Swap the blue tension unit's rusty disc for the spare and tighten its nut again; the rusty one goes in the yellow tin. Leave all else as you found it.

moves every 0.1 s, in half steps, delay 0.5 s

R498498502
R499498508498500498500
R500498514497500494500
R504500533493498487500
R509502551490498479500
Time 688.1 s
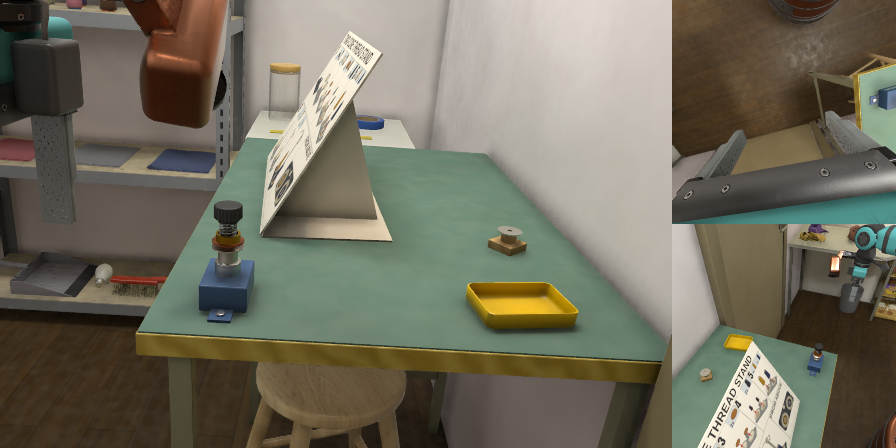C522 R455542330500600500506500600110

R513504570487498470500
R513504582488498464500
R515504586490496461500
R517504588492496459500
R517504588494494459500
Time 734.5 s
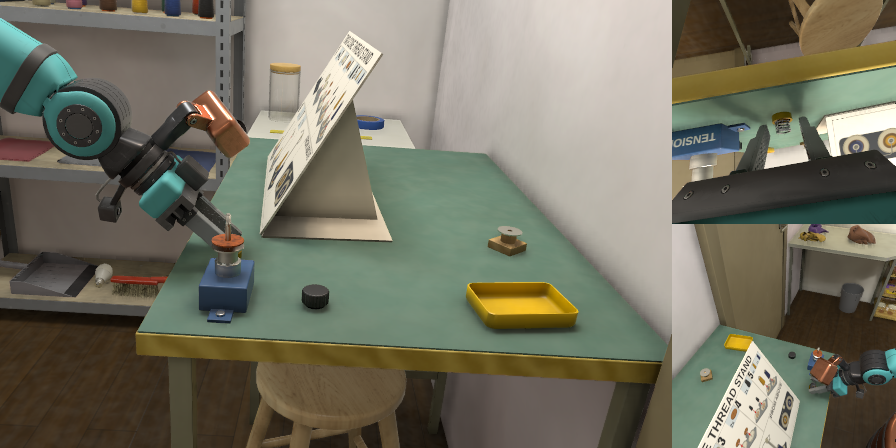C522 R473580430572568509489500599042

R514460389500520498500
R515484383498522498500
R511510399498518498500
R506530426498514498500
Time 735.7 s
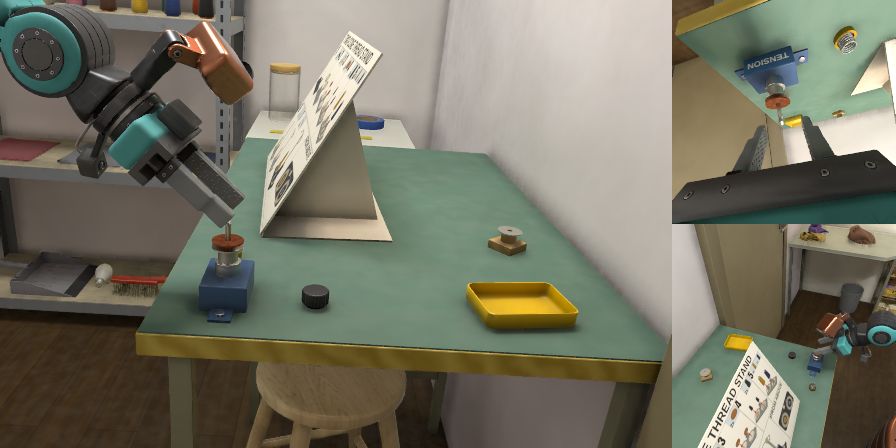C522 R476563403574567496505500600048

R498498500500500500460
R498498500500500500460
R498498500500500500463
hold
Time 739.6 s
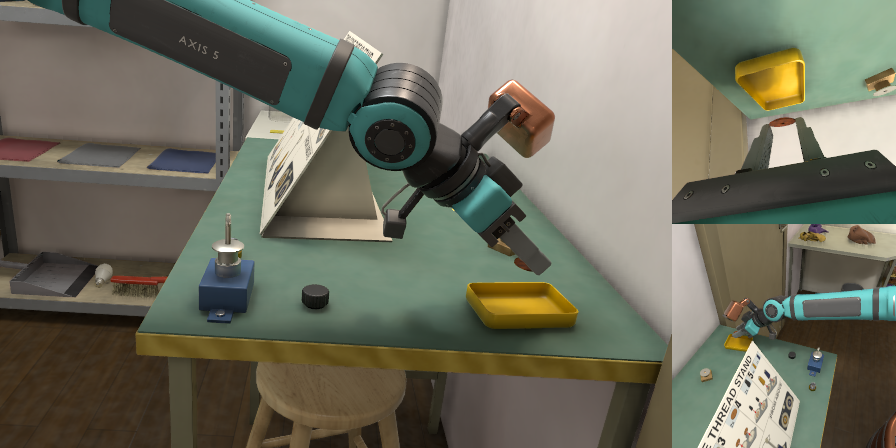C522 R561569404575566510487500599033

R496540502
R496552502
R496552502
R496542502
R496528500
R496518500
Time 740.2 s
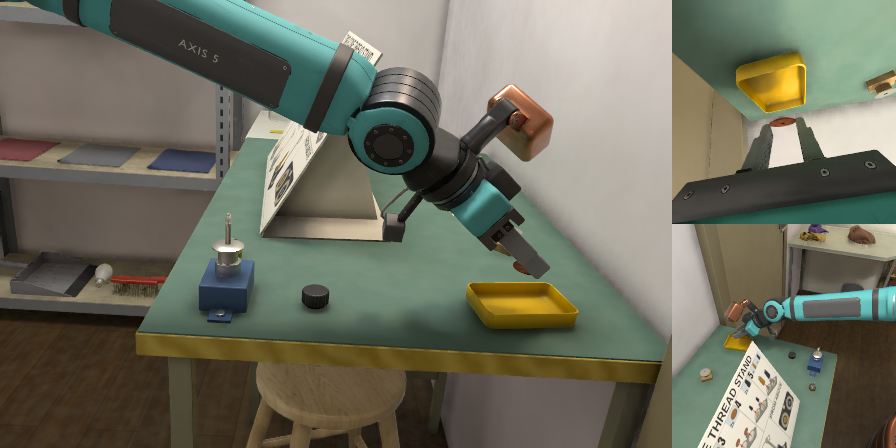C522 R560571404575566510487500599033

R498510500
R500502500500500500510
R500498500500500500507
R498496500
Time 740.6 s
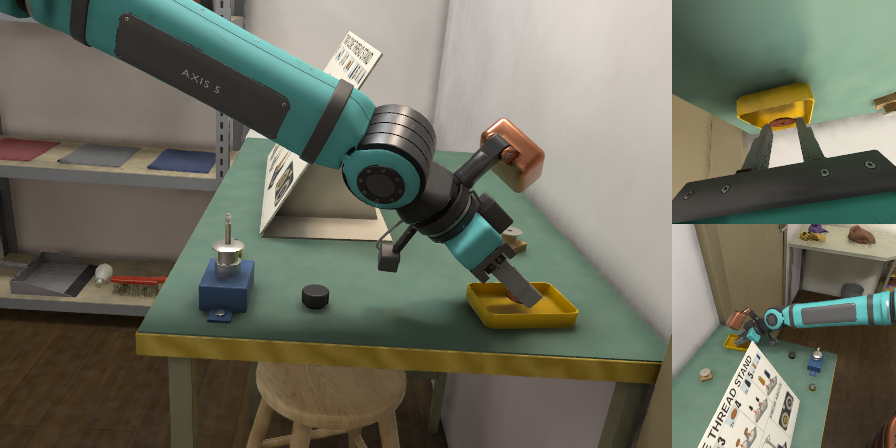C522 R560580404575566510487500599033

hold
hold
hold
R498486500
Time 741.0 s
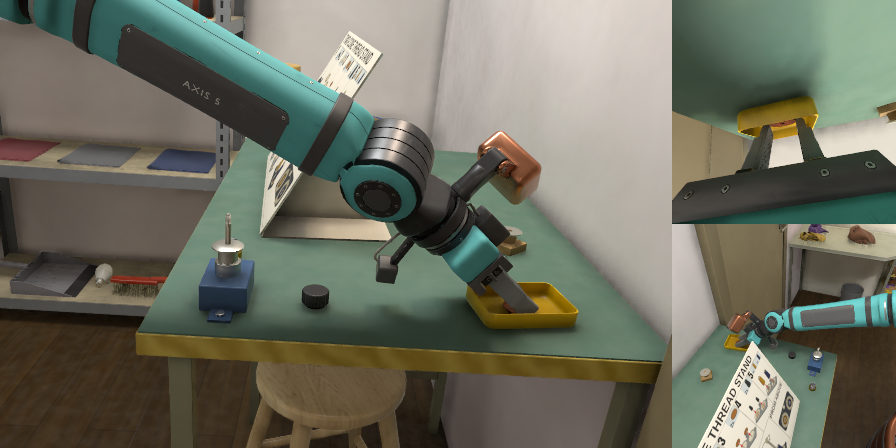C522 R560582404575566510487500599043

R498472502
R500446504500498500500
R501428510500496500503
R506422537500486500500
R513430568500476500503
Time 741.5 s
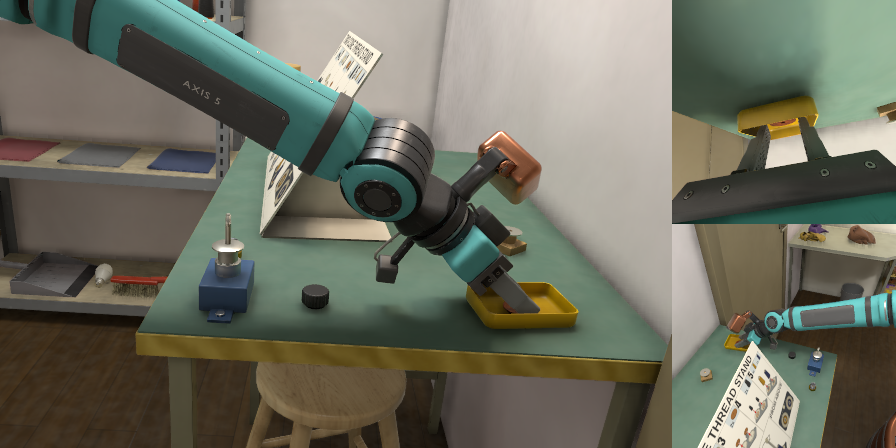C522 R560582404575566510487500599040

R520452595500466502500
R521470605500462502500
R521480607500460502500
R520484609500460500505
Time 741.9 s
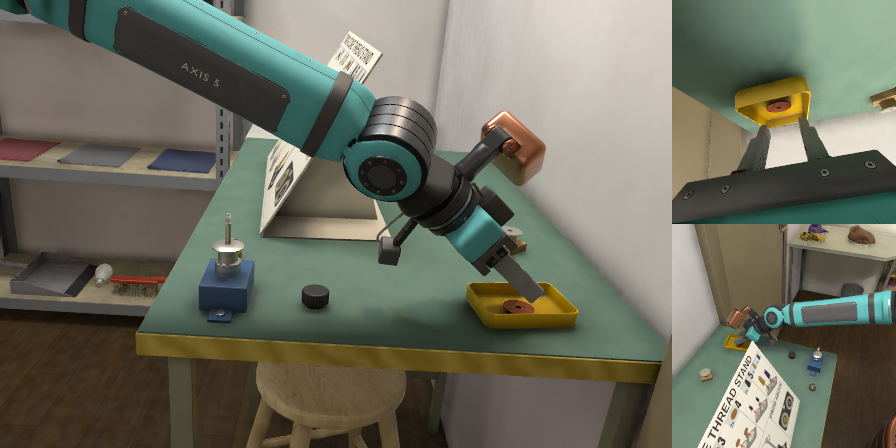C522 R560573405574566511485500599043

R520484609500460502500
R521484607500460502500
R519484601500462502500
R516484590500466500503
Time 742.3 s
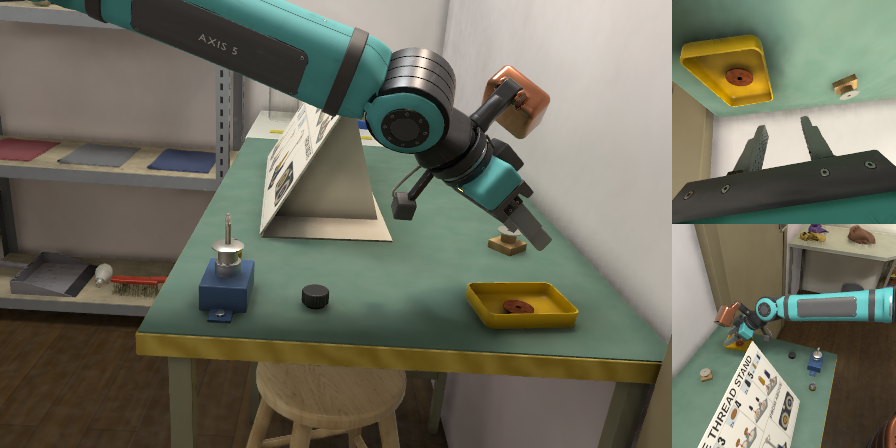C522 R564565421570567525466500594046

R511488568500474500500
R505490545502482500500
R502494520
hold
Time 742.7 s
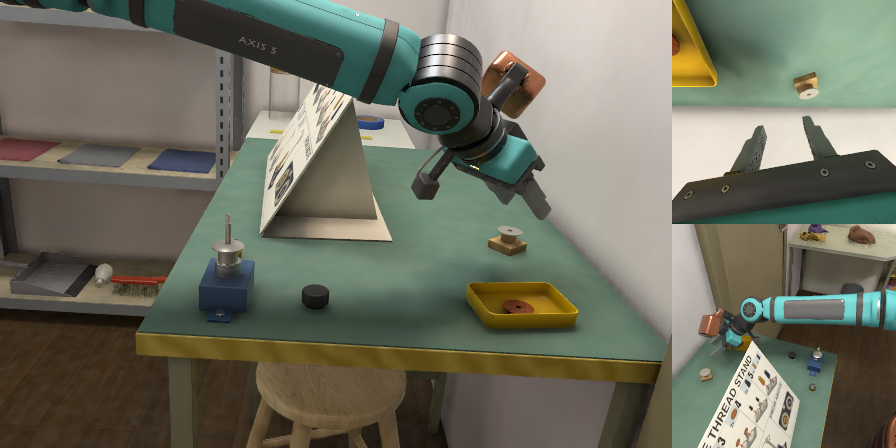C522 R568563441561568541444500583051

R498498500500500500500
hold
hold
hold
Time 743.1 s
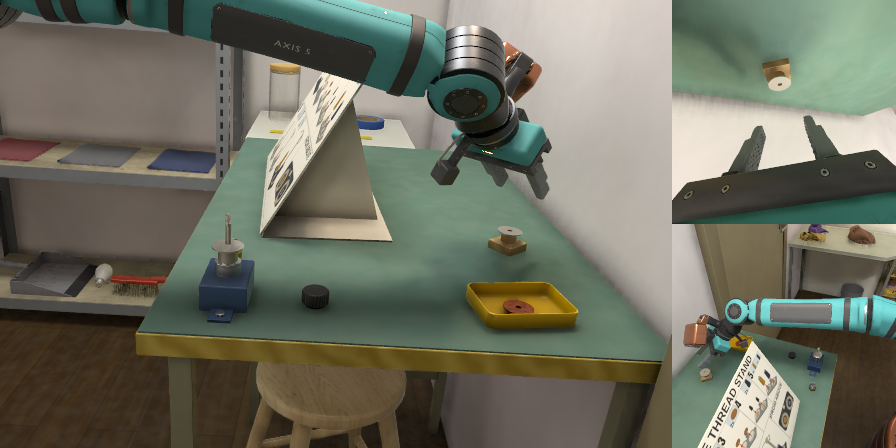C522 R570561452553568550432500573054

R498496498
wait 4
R498496498
hold
hold
R498506498
R498516498
R496536498
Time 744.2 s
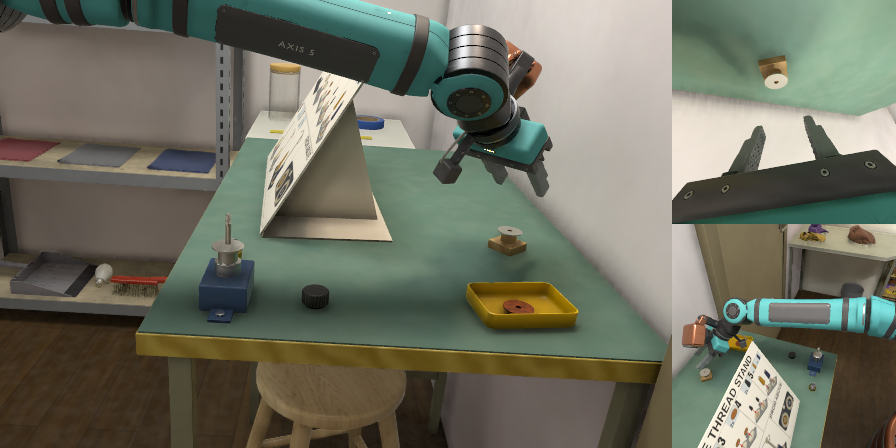C522 R570561453553568550431500573054

R496548498500500500497
R494558499
R496556498
R494548499
R496532498
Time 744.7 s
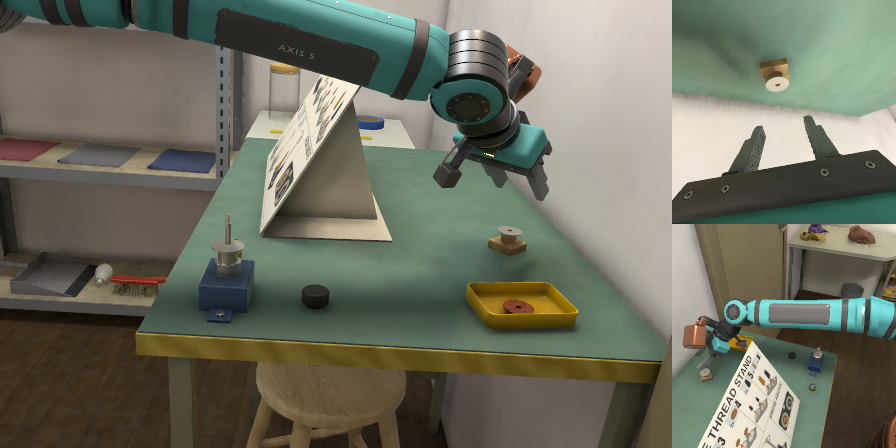C522 R570564452553568550431500573054

R496516500
hold
hold
hold
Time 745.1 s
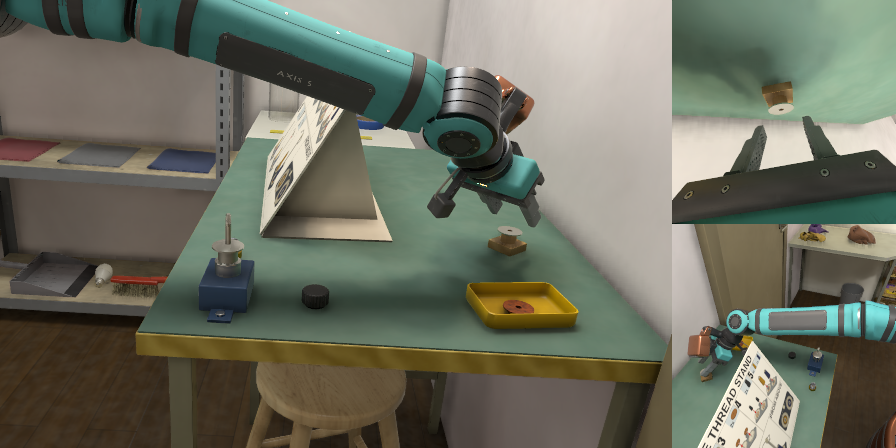C522 R570575452553568550431500573051

R498496498500500500460
R498498498500500500460
R498498498500500500460
R498498500500500500467
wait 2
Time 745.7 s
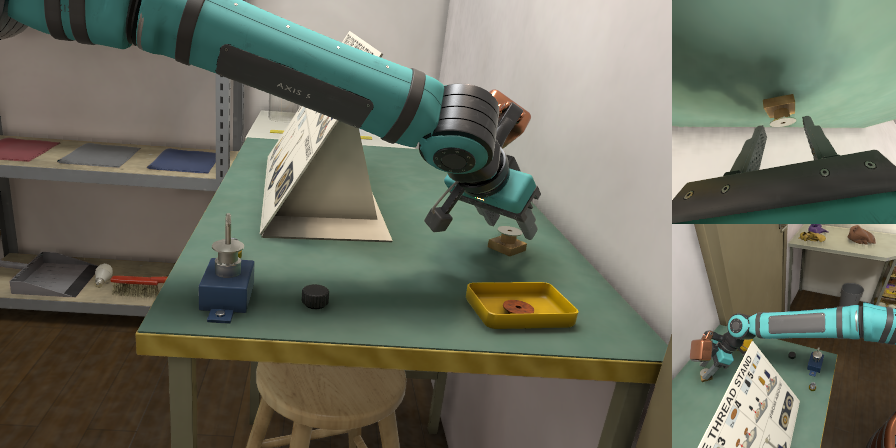C522 R569577452553568550431500573051

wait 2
R498484500
R498466500
R494434497
R487408491500502498500
R468398476500508498500
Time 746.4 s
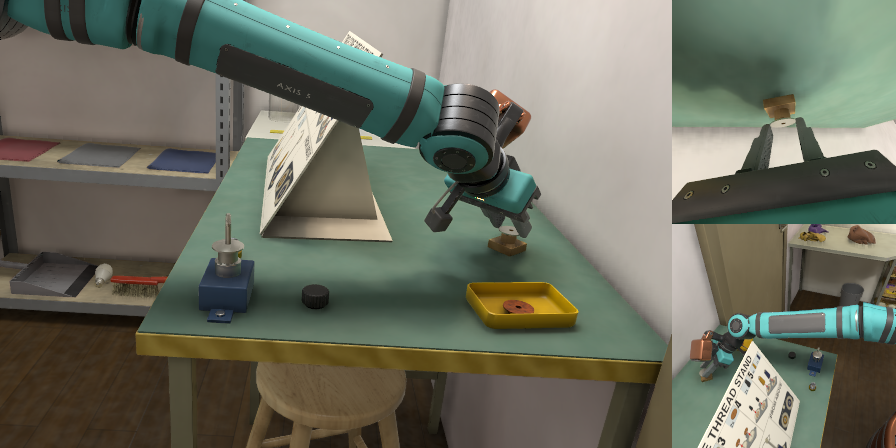C522 R569577452553568550431500573033

R446402460500514500500
R422426443500520500500
R405456431500524500500
R396480424500526500500
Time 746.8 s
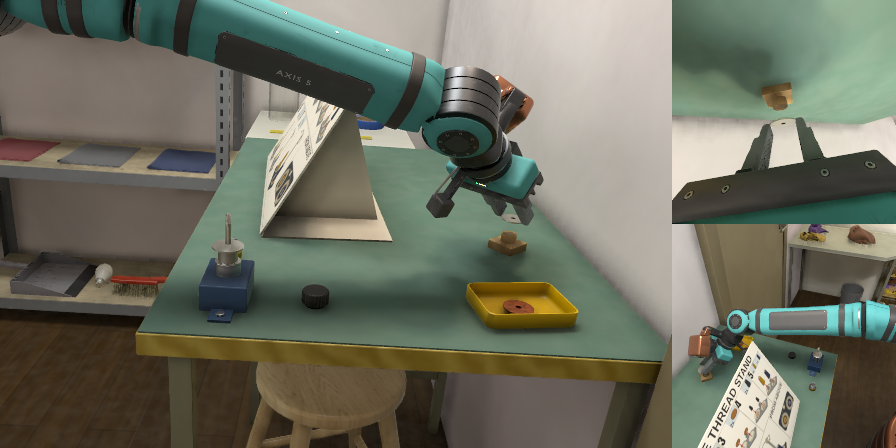C522 R569568452553568550432500573033

R394492422500528500500
R392496424500528500500
R389498428500528502500
R387496431498528502500
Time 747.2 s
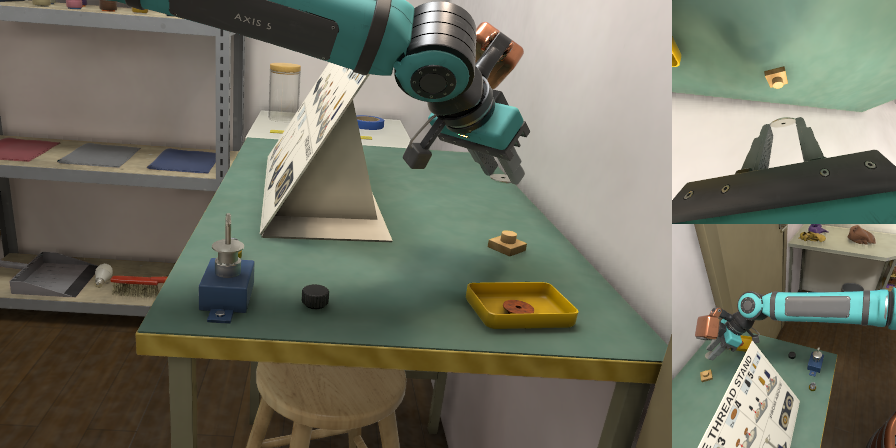C522 R557554443559568544440500580033

R387496431498530502500
R384496435498530500500
R382496439500530500500
R379496445500530500500
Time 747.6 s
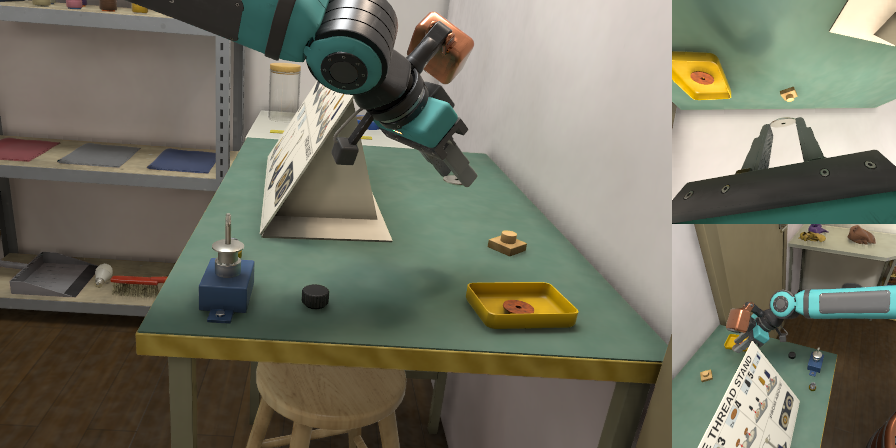C522 R537554429566567534455499589033

R377496448500530502500
R376496452500530502500
R376494456500528502500
R380496459500528502500
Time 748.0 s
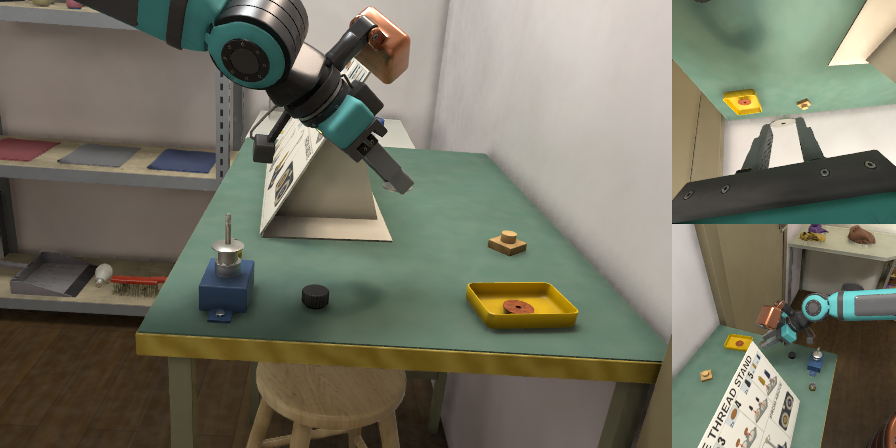C522 R517553418571568521472500596033

R387496462498526502500
R411504468498522500500
R438512479498516500500
R467522488
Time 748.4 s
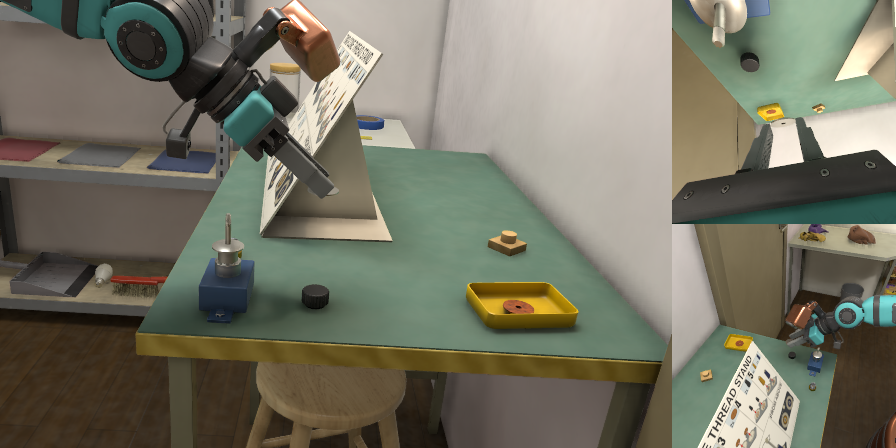C522 R495553409573568508490499599033

R484522496500504502500
R494516497
hold
R498500500
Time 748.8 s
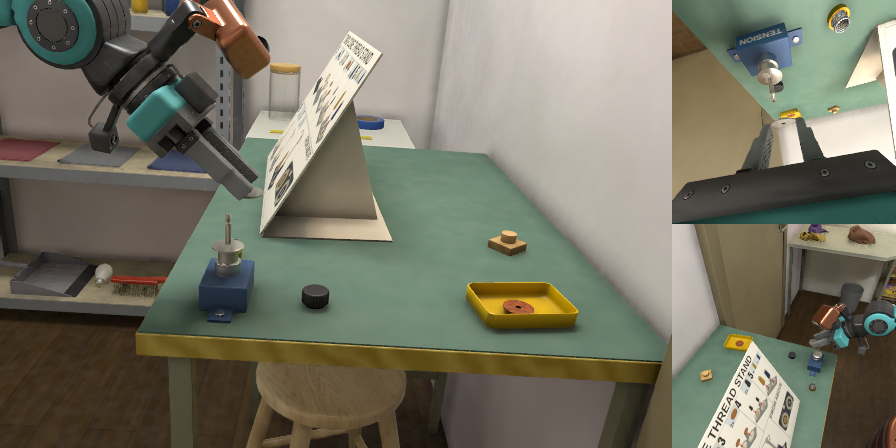C522 R478554403574568497504500600033

hold
hold
hold
hold
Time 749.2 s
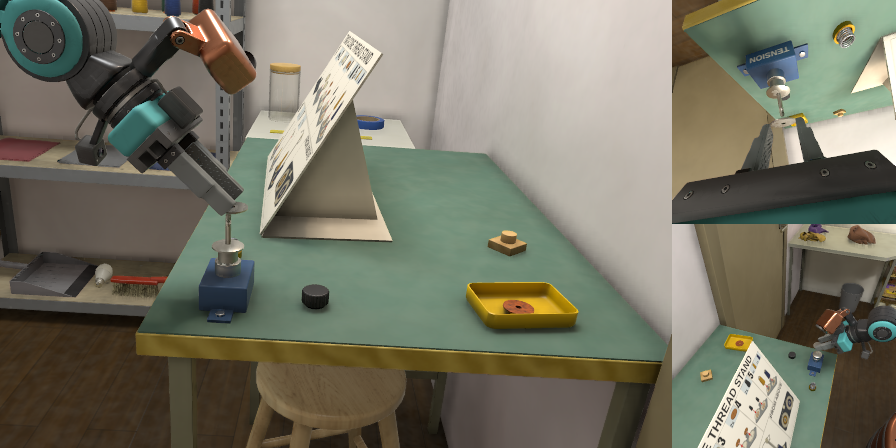C522 R476557402573568496506500600033

R498498502
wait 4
R498502500
R498506502
R498508502
R500508502
R500510500
R498498500500500500500
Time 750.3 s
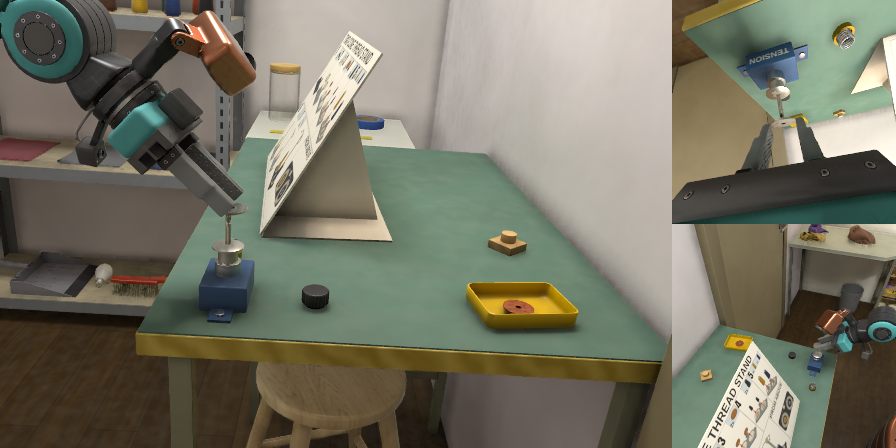C522 R476557402573568496506500600033

hold
hold
hold
hold
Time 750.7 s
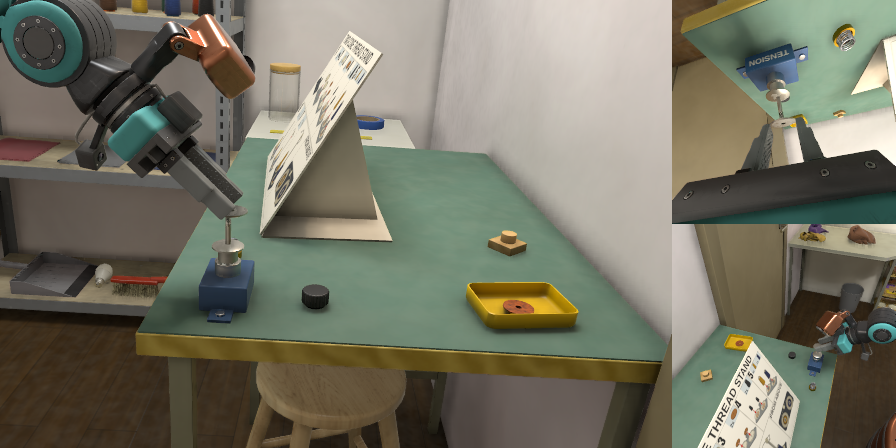C522 R476558403573568496506500600033

hold
R498502500
R498506500
R498510500
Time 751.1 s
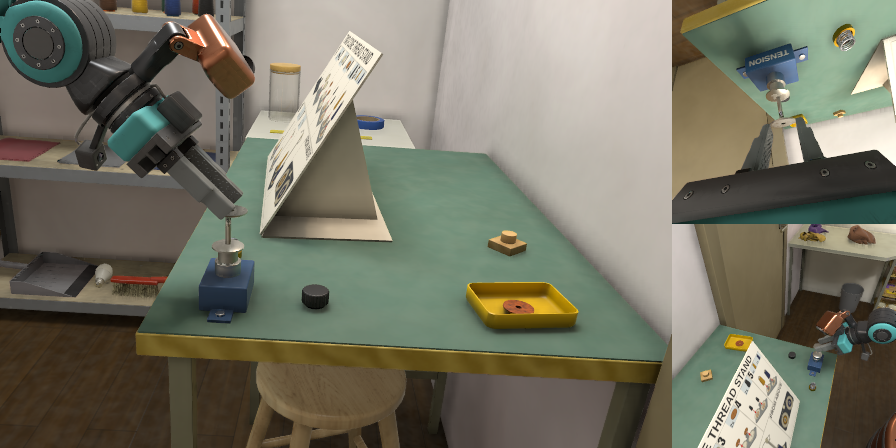C522 R476558403573568496506500600033

R498498500500500500500
hold
hold
hold
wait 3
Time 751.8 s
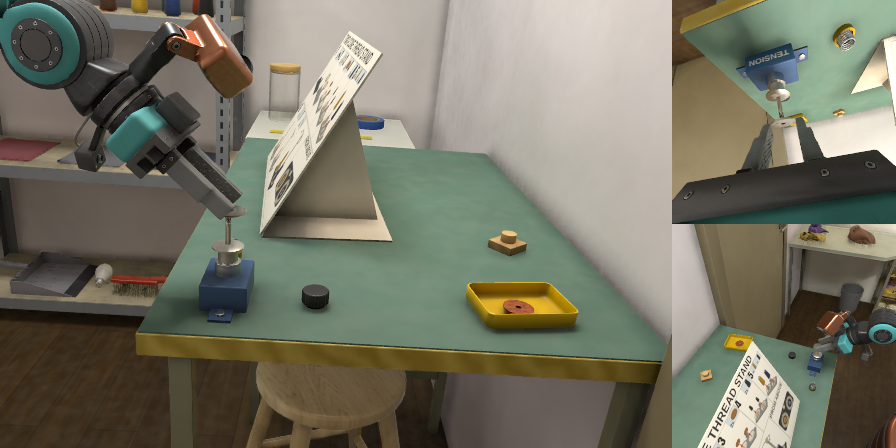C522 R476558403574567496506500600033

R498500500
hold
R500502500
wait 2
R498502500
hold
R496500500
R496502502
R498502502
R502502502
R502500500
R500500500
R498502500
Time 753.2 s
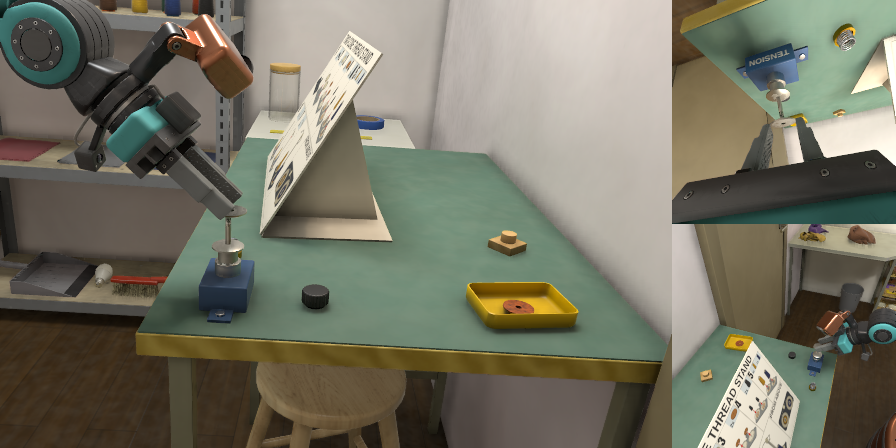C522 R476558402574567496506500600033

R498504500
hold
R498500500
R498500500
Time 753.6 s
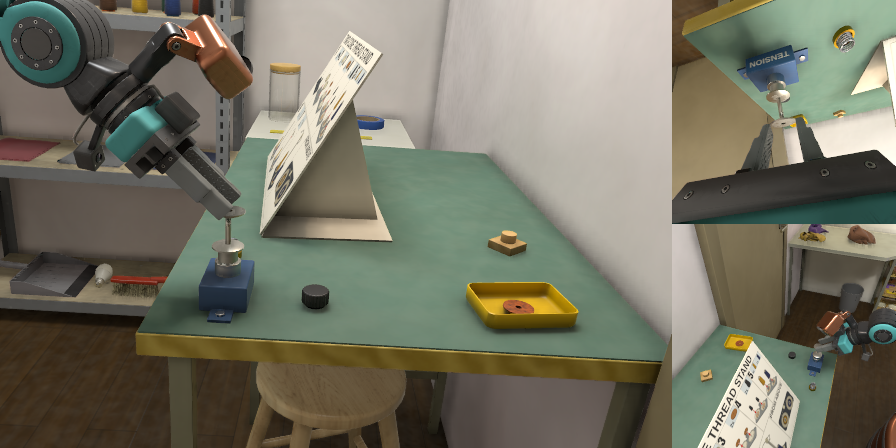C522 R475558403573568496506500600033

R498502500500502500500
R498504500
hold
R498502500
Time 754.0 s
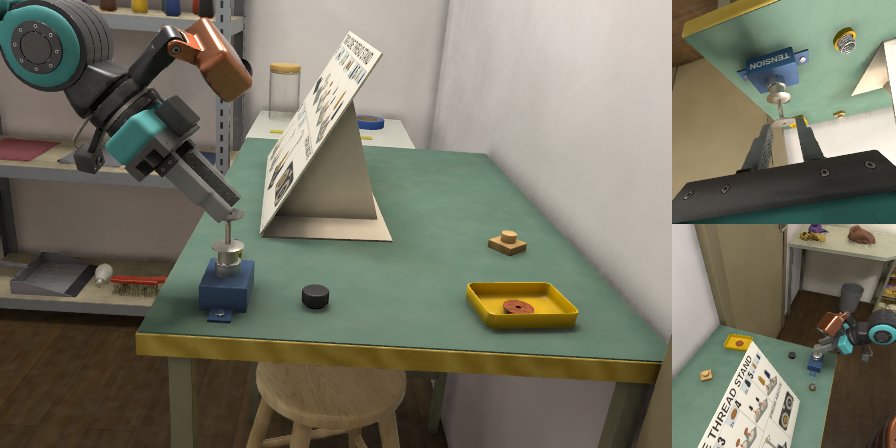C522 R475559403573568496506500600033

R498502500
R498504500500500502500
R498504500
R498504500
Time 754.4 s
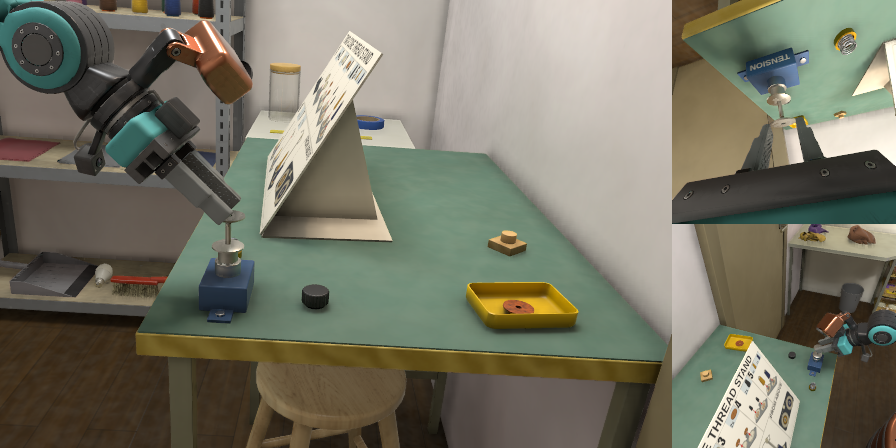C522 R475560403573568495506500600033

hold
R498504500
hold
hold
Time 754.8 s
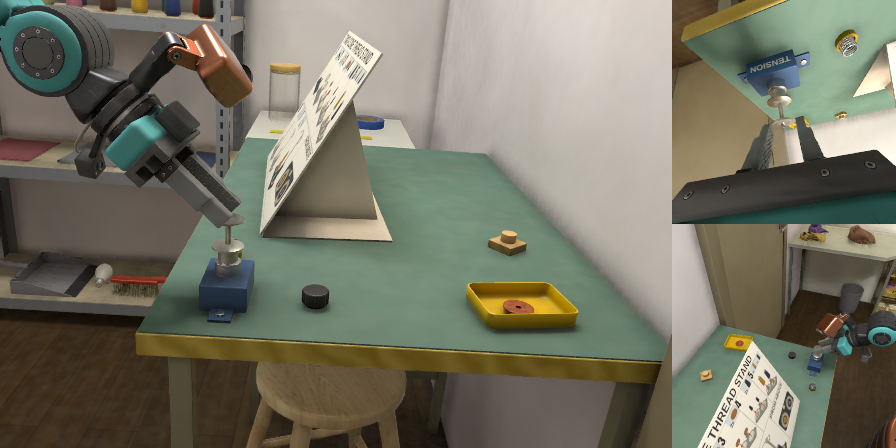C522 R475561403573568495507500600033

hold
R498504500500500500500
R498502500
hold
hold
